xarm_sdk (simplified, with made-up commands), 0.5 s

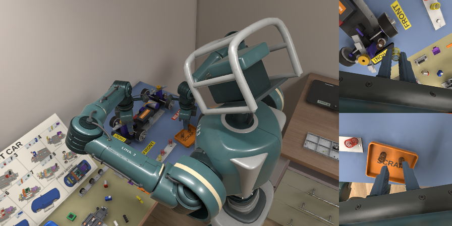R 322 -174 70, 0 -1 -100, 37 -93 0, 28. L 467 40 154, 0 0 -100, -72 70 0, 15. Base. Camera -125 494 938, 45 -55 -70, -80 -60 -4
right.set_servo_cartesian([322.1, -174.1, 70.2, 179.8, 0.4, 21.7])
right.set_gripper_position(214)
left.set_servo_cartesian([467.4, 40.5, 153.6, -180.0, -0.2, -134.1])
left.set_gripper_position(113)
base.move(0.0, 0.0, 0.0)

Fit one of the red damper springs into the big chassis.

right.set_servo_cartesian([340.9, -98.5, 61.0, 179.9, 0.1, 34.1])
left.set_servo_cartesian([570.4, 27.4, 164.5, -179.4, 0.0, -138.6])
left.set_gripper_position(0)
